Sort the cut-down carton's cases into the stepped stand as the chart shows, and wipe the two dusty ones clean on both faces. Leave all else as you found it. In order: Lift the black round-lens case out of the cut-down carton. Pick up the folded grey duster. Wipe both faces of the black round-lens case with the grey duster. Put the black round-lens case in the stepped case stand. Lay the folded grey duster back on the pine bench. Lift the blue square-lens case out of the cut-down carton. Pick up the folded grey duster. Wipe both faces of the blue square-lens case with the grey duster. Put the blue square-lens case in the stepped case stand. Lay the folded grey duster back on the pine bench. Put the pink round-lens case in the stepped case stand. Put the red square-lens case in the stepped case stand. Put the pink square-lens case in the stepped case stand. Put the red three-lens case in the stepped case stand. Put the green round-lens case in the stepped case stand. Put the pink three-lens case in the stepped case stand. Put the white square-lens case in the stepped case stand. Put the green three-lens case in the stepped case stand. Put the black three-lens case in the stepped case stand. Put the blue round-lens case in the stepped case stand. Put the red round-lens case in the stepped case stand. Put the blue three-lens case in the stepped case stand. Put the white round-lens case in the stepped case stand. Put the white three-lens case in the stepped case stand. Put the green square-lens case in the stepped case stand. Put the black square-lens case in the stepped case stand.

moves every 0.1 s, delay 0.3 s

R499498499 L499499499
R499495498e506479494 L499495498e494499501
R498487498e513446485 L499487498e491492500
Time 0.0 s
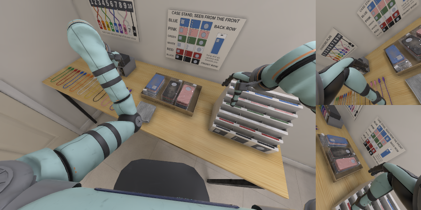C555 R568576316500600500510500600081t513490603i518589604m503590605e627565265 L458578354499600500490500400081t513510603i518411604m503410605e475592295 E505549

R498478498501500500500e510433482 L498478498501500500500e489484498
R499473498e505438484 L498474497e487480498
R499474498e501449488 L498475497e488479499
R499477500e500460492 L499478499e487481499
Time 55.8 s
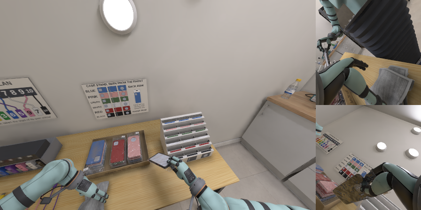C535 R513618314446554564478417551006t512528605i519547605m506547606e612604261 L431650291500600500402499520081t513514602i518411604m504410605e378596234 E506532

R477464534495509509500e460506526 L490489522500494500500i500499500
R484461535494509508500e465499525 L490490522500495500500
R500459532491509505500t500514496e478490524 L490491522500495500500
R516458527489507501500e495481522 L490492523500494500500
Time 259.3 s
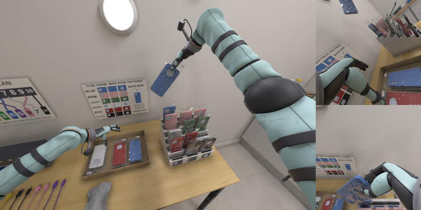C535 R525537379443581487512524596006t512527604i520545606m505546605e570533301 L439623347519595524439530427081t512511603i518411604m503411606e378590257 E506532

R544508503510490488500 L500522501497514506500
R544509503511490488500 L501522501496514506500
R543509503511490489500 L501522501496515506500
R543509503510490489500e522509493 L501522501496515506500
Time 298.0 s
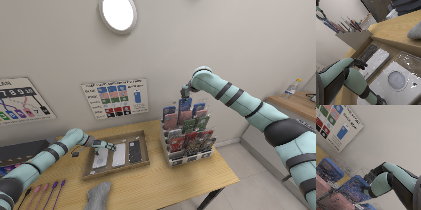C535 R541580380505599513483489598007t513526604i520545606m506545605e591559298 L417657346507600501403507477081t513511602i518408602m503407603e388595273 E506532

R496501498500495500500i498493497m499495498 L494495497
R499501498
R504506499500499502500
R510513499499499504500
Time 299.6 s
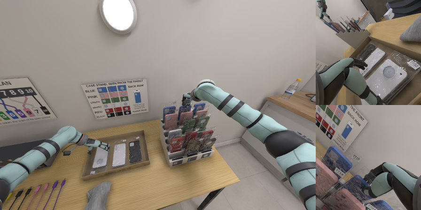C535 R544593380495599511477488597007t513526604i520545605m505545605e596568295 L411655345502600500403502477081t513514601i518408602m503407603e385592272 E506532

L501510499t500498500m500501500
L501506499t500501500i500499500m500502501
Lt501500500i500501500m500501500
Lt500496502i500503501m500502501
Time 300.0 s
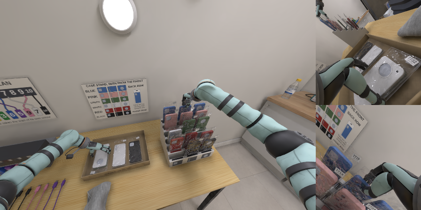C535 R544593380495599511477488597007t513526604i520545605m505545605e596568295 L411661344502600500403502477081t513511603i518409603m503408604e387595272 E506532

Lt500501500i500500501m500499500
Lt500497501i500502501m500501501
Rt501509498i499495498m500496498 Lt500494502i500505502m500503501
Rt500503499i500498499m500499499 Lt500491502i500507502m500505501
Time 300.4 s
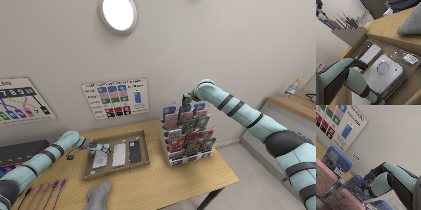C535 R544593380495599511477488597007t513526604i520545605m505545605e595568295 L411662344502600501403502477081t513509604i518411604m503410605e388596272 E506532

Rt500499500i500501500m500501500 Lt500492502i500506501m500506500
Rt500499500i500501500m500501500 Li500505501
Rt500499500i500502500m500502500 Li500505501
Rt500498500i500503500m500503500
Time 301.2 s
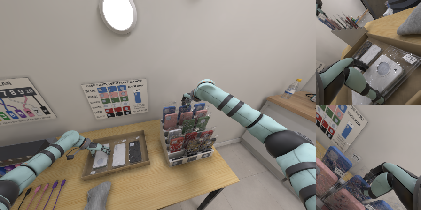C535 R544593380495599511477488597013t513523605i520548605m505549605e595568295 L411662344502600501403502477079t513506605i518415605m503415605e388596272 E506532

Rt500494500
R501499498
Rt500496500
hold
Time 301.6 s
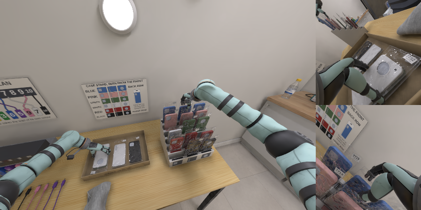C535 R543593380495599511477488597043t513512605i520567606m505568606e595568295 L411662344502600500403502477079t513506605i518415605m503415605e388596272 E506532

Rt500495500
Rt500494500
Rt500494499
R501497497t500493499
R501496497
R501495497
R501493497t500492500 L501499498
R501486497t500491500
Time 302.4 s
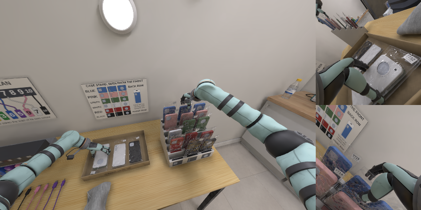C535 R544593380495599511477488597044t513512604i520569606m505569606e595568295 L411662344502600500403502477079t513506605i518415605m503415605e388596272 E506532

R502479497
R502471498t500497500
R500465499t500502500
R496463499498502502500t500505500 L501498500
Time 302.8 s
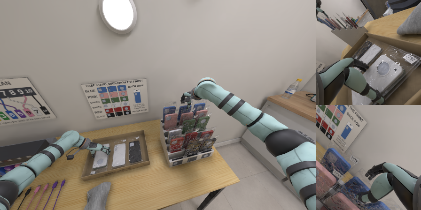C535 R543589380495599511477488597050t513506604i520569606m505569606e595565295 L411662344502600501403502477079t513506605i518415605m503415605e388596272 E506532

R492466498496504504500t500505500 L501495499
R486478497494506507500 L501490499m500503501
R481491496492508510500 L501485499t500493501i500505501
R479496496492509511500 L501476499t500492501i499506501m500503500
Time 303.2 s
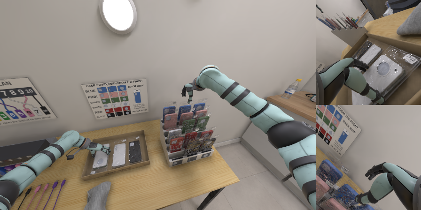C535 R542575380493599509479490597049t513507604i520569606m505569606e592557298 L411662344502600500403502477078t513506605i518416605m503415605e388596272 E506532

R480497496492509511500 L502468500501498499500t500491502m500504500
R480497496492509511500 L507469502502492497500t500489502i500507501
R480498496492509511500 L510472505503487494500
R480499495492509511500 L511475507504484493500
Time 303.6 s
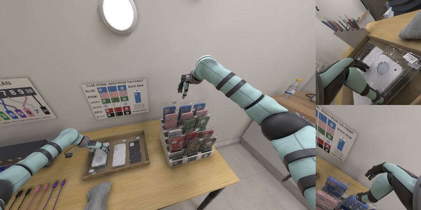C535 R533571379479598499492499600047t513509604i520569606m505569606e586554300 L412654344502600501403502476077t513505605i517416606m503416606e384591270 E506532

R480500495491509511500 L512477507504483493500e492493490
R480501496491509511500 L513477507504484493500
R480502496492510511500 L512478507505484494500
R479504496492510511500 L512478507505484493500
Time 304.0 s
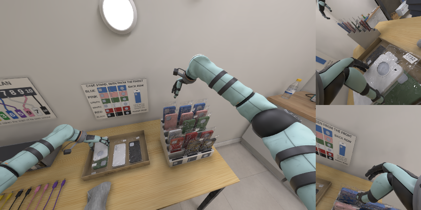C535 R523571377462592490505512599047t513509604i520569606m505569606e580553302 L416643348509599507410511457076t513505605i518417605m503416605e380587265 E506532

R480505495492509511500 L513478507504484493500
R480507495492509511500 L513478507504483494500
R480508495492509510500 L512478507505483494500
R480509495491509511500 L512479507505484493500
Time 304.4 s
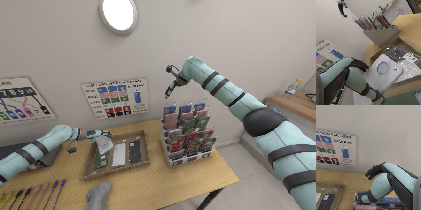C535 R513572376446583485516528595047t513509604i520569606m505569606e576555303 L421633352516597517425523438076t513505605i518417605m503416605e377584261 E506532

R480510495491509511500 L513479506504484493500
R480511495492509511500 L514478506504484493500e501503500
R480512495492509511500 L514477507504484494500e506521498
R480513495492509511500 L514478507505484494500
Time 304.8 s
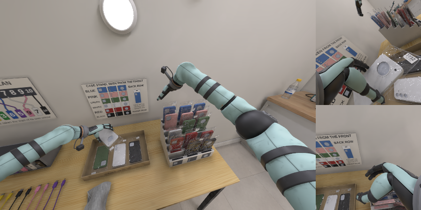C535 R503576375431570483523543587047t513509604i520569606m505569606e571558304 L426624356520594528446534423076t513505605i518417605m503416605e375578261 E506532

R479514495492509511500 L513478507505483494500
R479514495492509511500 L512478508505483494500
R479515495491509511500 L513478508505483494500
R480515495491509511500 L513478507504483493500
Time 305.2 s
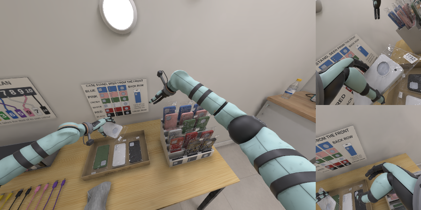C535 R493582373418556486526558577047t513509604i520569606m505569606e568564304 L432615360521590539470543415076t513505605i518417605m503416605e379590260 E506532

R480515494492509510500 L513478507504483493500
R481513494493508509500 L513480507504485495500
R485511495494507508500 L512481506504487496500
R489507496496505506500 L509486504503490497500
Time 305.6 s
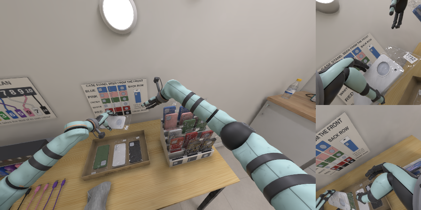C535 R483589372409540492525572564047t513509604i520569606m505569606e563570303 L437605364519585549497550414076t513505605i518417605m503416605e390604264 E506532

R494503497497503504500 L506491502502494498500
L503495500501497499500
R500499498 Lt501490502m500504501
hold
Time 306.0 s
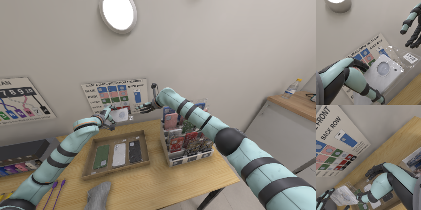C535 R476593371404529497523580556047t513509604i520569606m505569606e560574302 L441599367515581556516554417076t513505605i518417605m503416605e399610269 E506532

hold
hold
hold
hold
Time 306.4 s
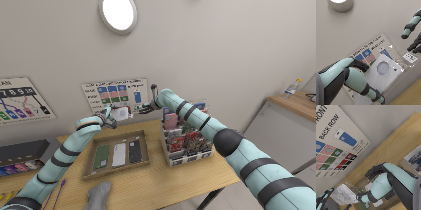C535 R475594370404528498522580555047t513509604i520569606m505569606e560574302 L441598367514581557518554418076t513505605i518417605m503416606e400610270 E506532

hold
L501498498
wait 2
R498496498502501499500t500503500i500497500m500497500
R494495496504502498500t500505500i500495500m500495500
R487496494505502496500t500505500i500495500m500495500
R480497495505502496500t500504500i500495500m500495500
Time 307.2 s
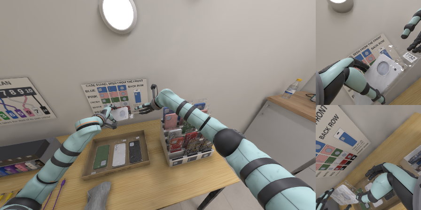C535 R475593371404529498523580555047t513509604i520569606m505569606e560574302 L441598367514581557518554418076t513505605i518417605m503417606e399610269 E506532

R474502496504501498500t500504500i500494500m500495500
R471505497t500504500i500494500m500494500
R476505497t500504500i500494500m500494500
R484503498t500504500i500494500m500494500
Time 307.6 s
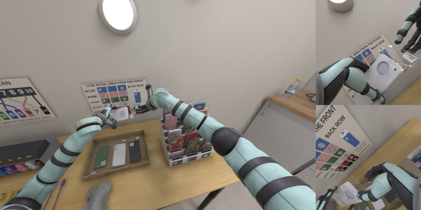C535 R468593369406533503528575560035t513515604i520562606m505563606e554572302 L441598367514581557518554418076t513505605i518417605m503417606e399610270 E506532

R493501498t500504500i500494500m500494500
Rt500504500i500494500m500494500
Rt500505500i500494500m500494500
Rt499505500i500494500m500494500
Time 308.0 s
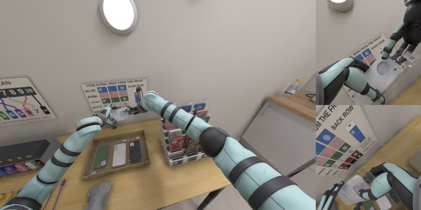C535 R459595369406534503528574561025t513519604i520556606m505556606e547571301 L441598367514581557518554418076t513505605i518417605m503417606e400610270 E506532

Rt499505500i500493500m500494500
Rt500505500i499493500m500494500
Rt500502500i499497499m500499499
Rt501507498i499496498m500498498
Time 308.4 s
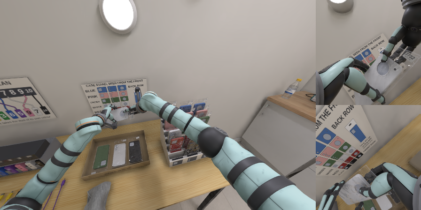C535 R458596369406534503528574561011t513525605i521548606m505548606e546571301 L441598367514581557517554418076t513505605i518417605m503417606e400610270 E506532

Rt501512496i499496497m500496497
Rt501515495i499495497m499495497
Lt500493501i499505501m500503500
Rt501514496i498491497m499493498 Lt500498501i500502501m500501500
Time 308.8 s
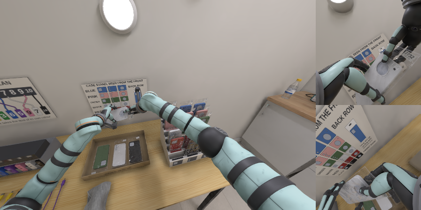C535 R458596369406534503528574561008t513524605i520544606m505545605e546571301 L441598367514581557518555418076t513505605i518417605m503417606e400610270 E506532

Lt500501500i500499500m500499500
Lt500501500i500499500m500498500
Lt500501500i500498500m500498500
Lt500502499i500497499m500497500
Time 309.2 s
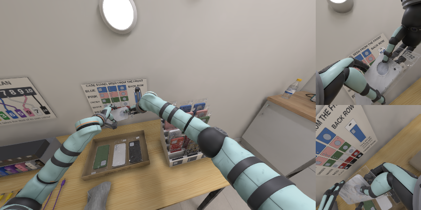C535 R458596369406534503528574561006t513526604i521546606m505545605e546571300 L441598367514581557517555418077t513506605i518416606m503416606e400610270 E506532

hold
hold
Lt500501500i500499500
Lt500501500i500498500m500499500
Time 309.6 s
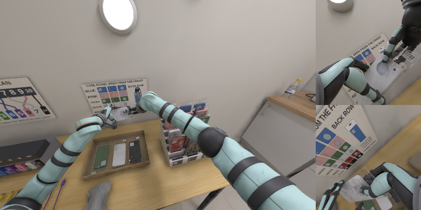C535 R458596369406534503528574561006t512525605i521544606m505544605e546571300 L441598367514581557518554418081t513508604i518414605m503414606e400610270 E506532

Lt500501500m500498500
Lm500498499
hold
hold
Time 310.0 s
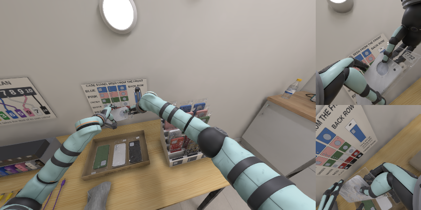C535 R458596369406534503528574561006t512525605i521544606m505544606e546571300 L441598367514581557518554418081t513510604i518412605m503412606e400610270 E506532

Lt500501500
L500493495
R502498498 L499487490
R506494498501499499500 L499481482
R511488498502498497500 L498477472
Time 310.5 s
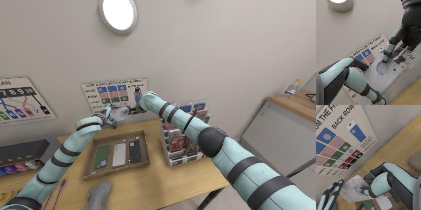C535 R458596369406534503528574561006t512525605i521544606m505544606e546571300 L441597366514581557518554418081t513511603i518412605m503411605e399610269 E506532

R520479497504496495500 L499477461500501501500
R528471497505494494500 L500482455499503502500
R534465497506493493500 L500497464497508503500
R537462497507492491500e529478505 L500512478496513505500
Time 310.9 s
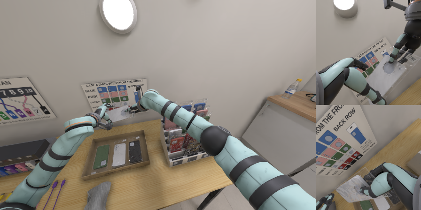C535 R463591369407538501530571564006t512525605i521544606m505544606e551569302 L440589354514581557517555418081t513511603i518412605m503411605e396609266 E506532

R537462497508491491500 L500521491496516506500
R538461497508491491500 L499525499496516506500
R540463497507491490500 L499526502496516506500
R542465497508491490500 L500526502495517506500
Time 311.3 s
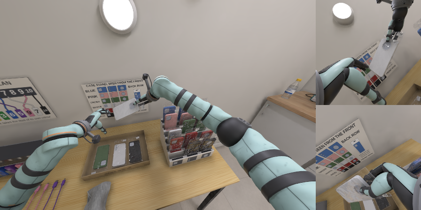C535 R478576368413549496530559575006t512525605i521544606m505544606e564561304 L440593344518585550498551414081t513511603i518412605m503411605e388606255 E506532

R544468496509490490500 L501526501495517507500
R546470496509490489500 L501525501496517507500
R547474496509490488500 L500525502496517506500
R548478496509489488500 L500526502496516506500
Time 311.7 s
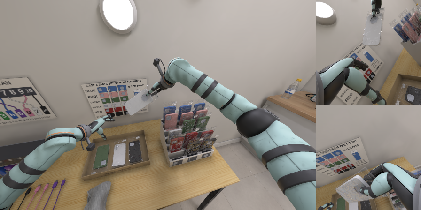C535 R497562367423563492527545585006t512525605i521544606m505544606e576553303 L440606345520590539471544415081t513511603i518412605m503411605e382599252 E506532

R547483496509489488500 L500525502496516506500
R548486496509489489500t503515495m500494496 L499525502496516506500
R548490496509490489500 L500525502496516506500
R548494495509490488500 L501525501496517507500
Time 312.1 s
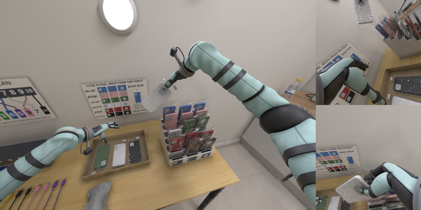C535 R517554365437577491520528594006t512525605i521544606m505544606e588548300 L439618346520594528447535423081t513511603i518412605m503411605e378591255 E506532

R547497495509490488500 L501525501496517507500
R547499495509489488500 L500525502496517507500
R547501495509489488500 L501525502496517507500
R547501496509490489500 L501526502496516507500
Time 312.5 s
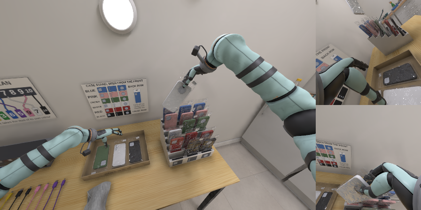C535 R539552364452588494508511599006t513526605i521544606m505544605e600548294 L439630347517597517426524437081t513511603i518412605m503411605e379590262 E506532

R547502496509490489500e520512485 L501526501496516507500
R546502495509490489500e518513485 L501525501496516506500
R542501495509491489500 L500523502496515506500
R537501495508492490500 L500520501497513506500
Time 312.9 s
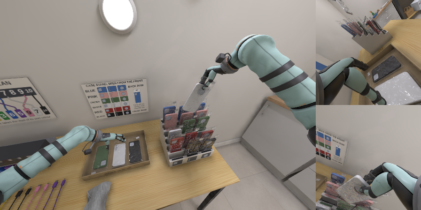C535 R557553363467594500495498600006t513526604i521544606m505544605e608551289 L439641348511599509412514454081t513511603i518412605m503411605e383593268 E506532

R527501496505494493500 L500514500498509504500
R516500497503497496500 L500508500499505503500
R506499498 L500503500499502502500
hold
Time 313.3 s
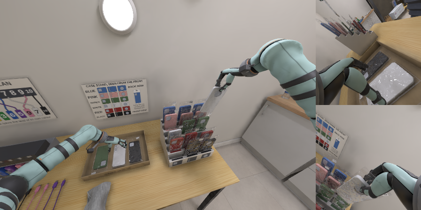C535 R576555362482598509480487597006t513526604i521544606m505544605e617556281 L438653349503600501403504475081t513511603i518412605m503411605e391597277 E506532

hold
R500498499
hold
R500501499499499499500 L500499499
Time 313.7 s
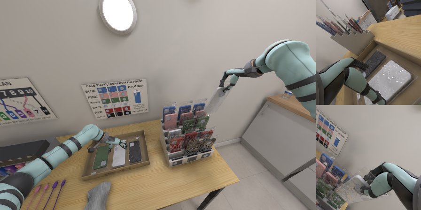C535 R578555362483598511479486597006t513526604i521544606m505544605e618556280 L438654349502600500403502477081t513511603i518412605m503411605e392597278 E506532

R499506501498499499500
R498514502497500499500 L499500500
R497525502496500499500 L499501501501501500500
R497535501497500499500 L500502501
R499541498 L500504500
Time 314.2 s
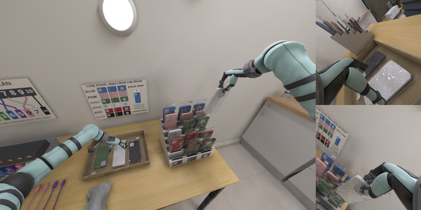C535 R577557362484598508478488597006t513526604i521544606m505544605e617557281 L438654349502600500403502477081t513511603i518412605m503411605e393597278 E506532

R501544496 L500505500
R501546496 L500505500500501500500
R501545496e500530492 L500505499
R500543497 L499506499
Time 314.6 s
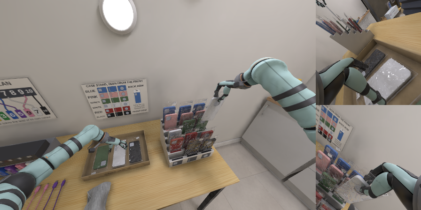C535 R577574362486599505478492597006t513526604i521544606m505544605e618567278 L438656350502600501402502478081t513511603i518412605m503411605e394598278 E506532

R499537500500499500500 L500507499
R498527502 L500506499
R498517503500498500500 L500506499
R499507504500495500500 L500505499
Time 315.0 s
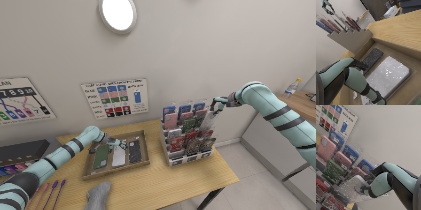C535 R577594362485599505477492597006t513526604i521544606m505544605e618578274 L438659350502600501402502479081t513511603i518412605m503411605e395600279 E506532

R499503503 L500503499
R499503502 L500503499
R502503502500501500500 L500502499
R506501502500502500500 L500501499
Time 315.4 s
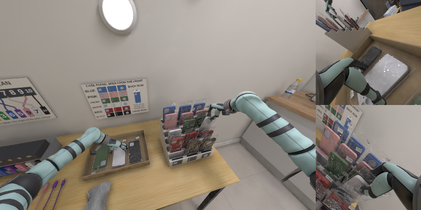C535 R576601364485599504473492596006t513526604i521544606m505544605e616581275 L438662350502600501402502479081t513511603i518412605m503411605e396601279 E506532

R506500501501503500500 L501501499
R504500500
R500503498501502498500 L500500499
R493509495501502496500
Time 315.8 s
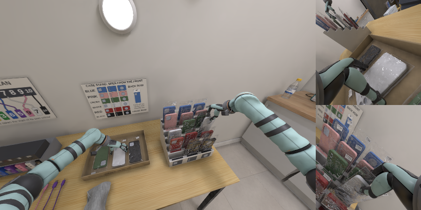C535 R578603365485599504474492596006t513526604i521544606m505545605e616582275 L438664350502600501402502479081t513511603i518412605m503411605e397602279 E506532

R488515494501501494500 L500500499
R486518493502500492500
R488517494502500493500
R494515496501500496500 L500499499
